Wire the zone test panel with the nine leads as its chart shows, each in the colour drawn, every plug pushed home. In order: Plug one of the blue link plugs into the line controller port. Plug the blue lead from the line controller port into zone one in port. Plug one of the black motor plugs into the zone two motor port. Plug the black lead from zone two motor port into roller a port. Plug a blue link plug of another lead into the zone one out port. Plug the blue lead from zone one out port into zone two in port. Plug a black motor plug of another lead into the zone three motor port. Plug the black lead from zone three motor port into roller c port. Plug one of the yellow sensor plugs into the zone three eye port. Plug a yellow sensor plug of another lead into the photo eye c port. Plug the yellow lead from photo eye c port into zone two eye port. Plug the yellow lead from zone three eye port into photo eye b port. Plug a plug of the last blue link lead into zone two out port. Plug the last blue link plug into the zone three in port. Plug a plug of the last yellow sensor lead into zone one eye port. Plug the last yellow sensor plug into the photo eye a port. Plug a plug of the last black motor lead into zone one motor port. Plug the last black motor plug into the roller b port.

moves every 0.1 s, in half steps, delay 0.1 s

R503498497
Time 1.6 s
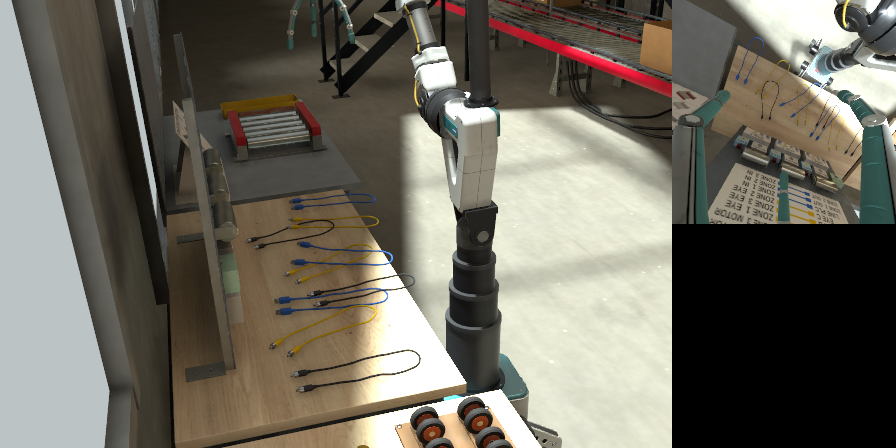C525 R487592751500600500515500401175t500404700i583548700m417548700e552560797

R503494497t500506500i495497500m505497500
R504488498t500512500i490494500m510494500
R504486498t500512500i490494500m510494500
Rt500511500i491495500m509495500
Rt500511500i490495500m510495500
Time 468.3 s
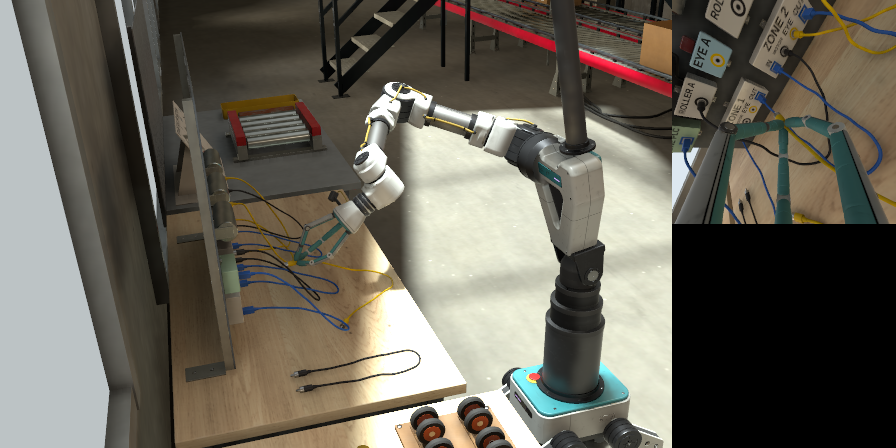C525 R463713660420557481555582514003t500494698i509503699m493503700e540643755

R427494463e486518454
R432498461
R445502451
R459508443
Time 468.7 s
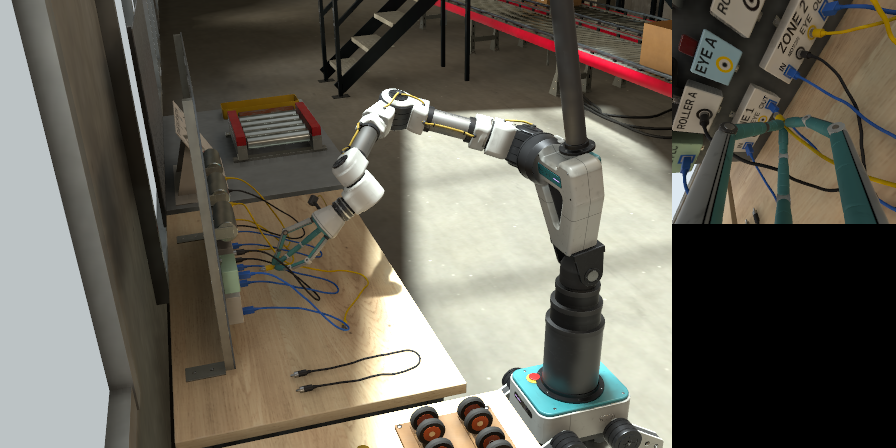C525 R450712654419556482555583513003t500494698i509503699m493503700e538645747

R479514437
R493516436
R500526446
R499532461
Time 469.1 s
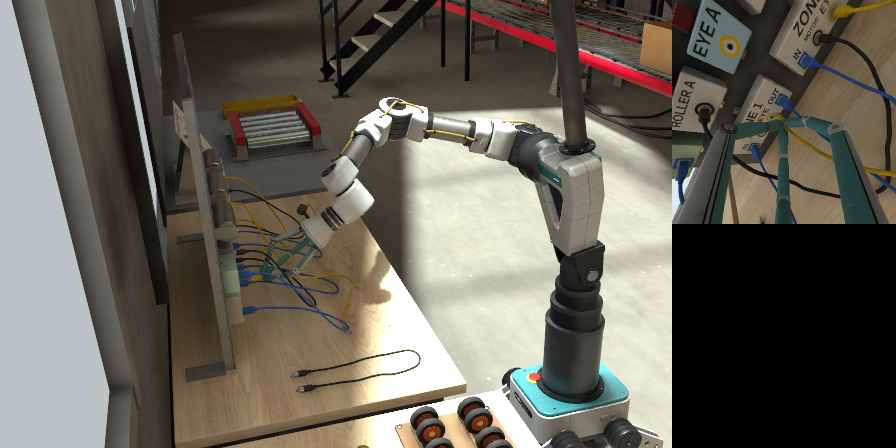C525 R446715644419556482555583513003t500494698i509503699m493503700e536649737

R498528479
R498514490
hold
hold
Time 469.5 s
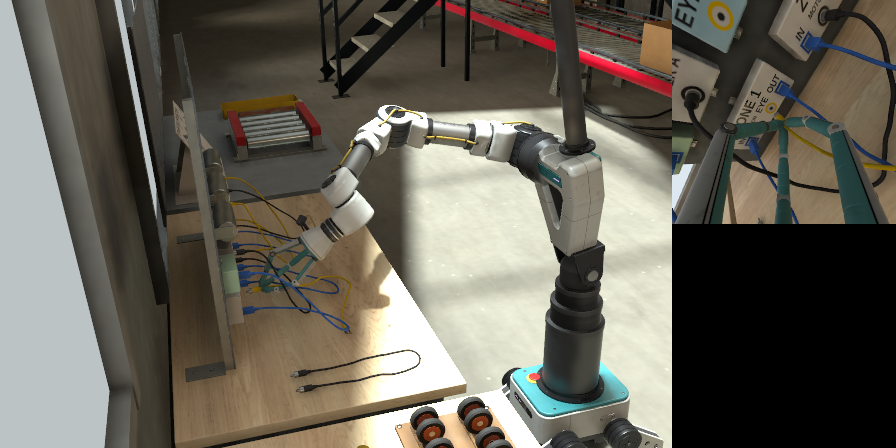C525 R446719641419556482554583513003t500494698i509503699m493503700e535651734

hold
hold
hold
hold
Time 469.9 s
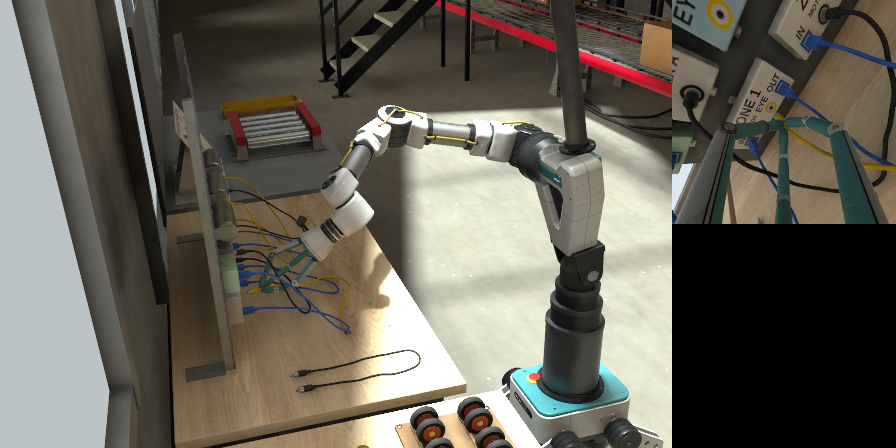C525 R446719641419556482554583513003t500494698i509503699m493503700e535651734

hold
hold
hold
hold
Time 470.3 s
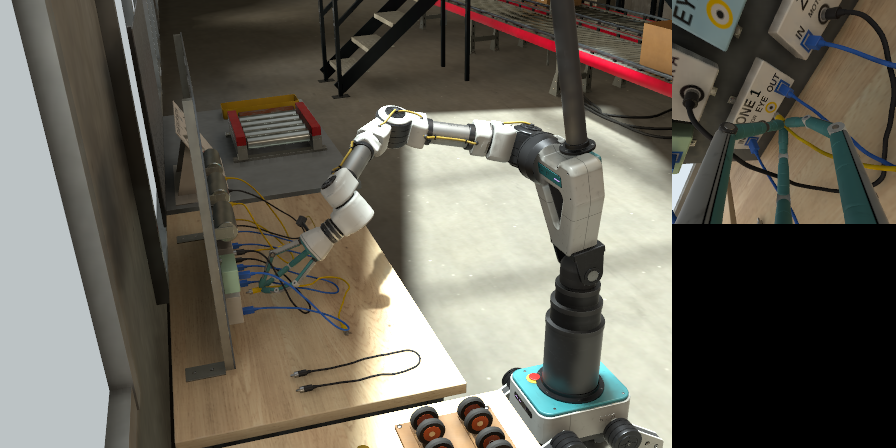C525 R446719641419556482554583513003t500494698i509503699m493503700e535651734

hold
hold
hold
hold
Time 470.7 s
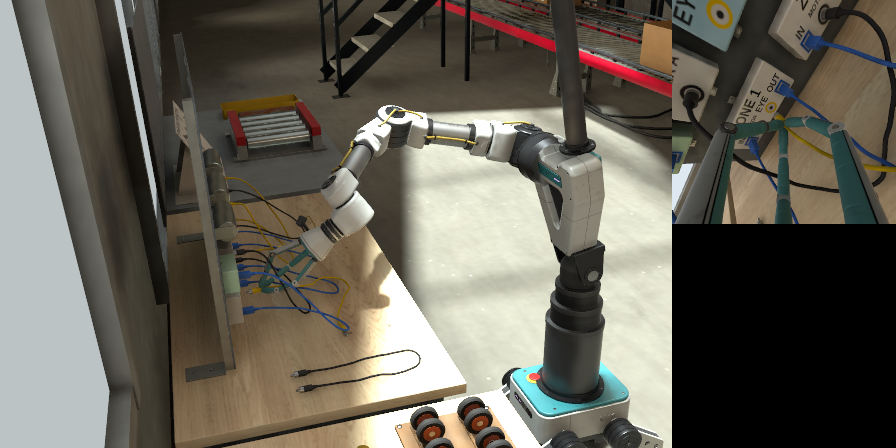C525 R446719641419556482554583513003t500494698i509503699m493503700e535651734

hold
hold
hold
hold
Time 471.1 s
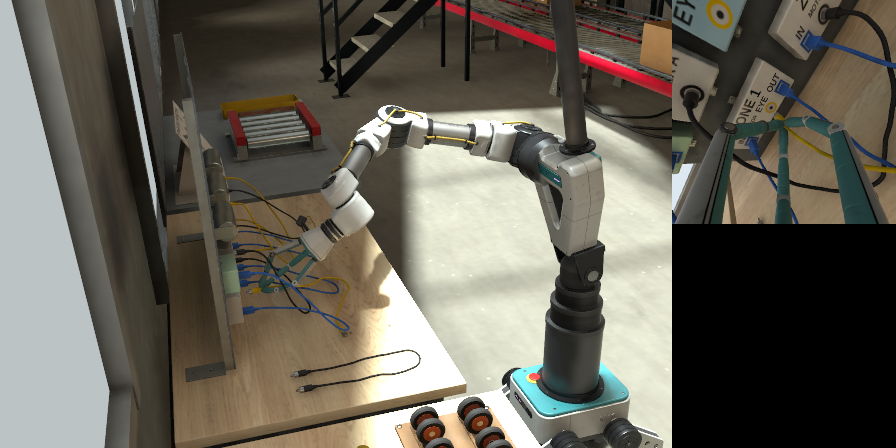C525 R446719641419556482554583513003t500494698i509503699m493503700e535651734

hold
hold
hold
R496494500
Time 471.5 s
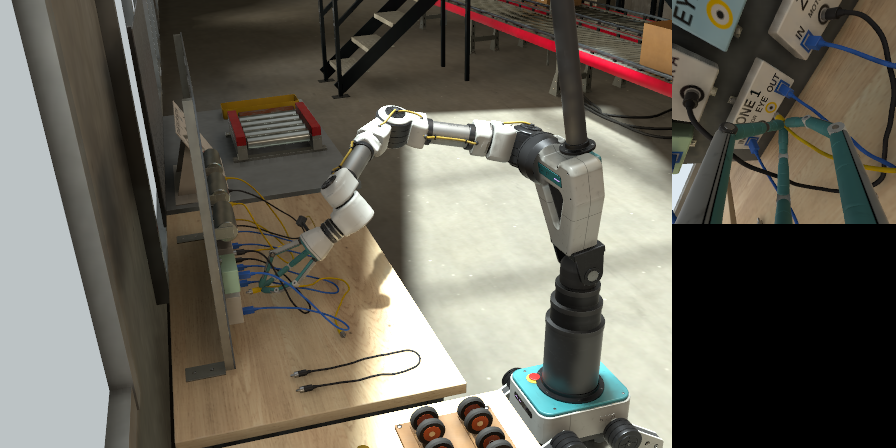C525 R446719641419556482554583513003t500494698i509503699m493503700e535651734

R487492499e500502494
R482492499e500504494
R482494499e499506492
R486496497e499508492
